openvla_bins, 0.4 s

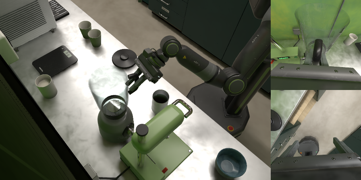R 30 -554 1326, 1 55 83, 6 -83 55, 110. L -18 -17 886, -69 67 28, -50 -72 48, 18. Camera 1034, -1 -56 -83

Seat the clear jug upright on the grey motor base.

128 128 128 128 128 128 255 127 136 139 126 125 130 0
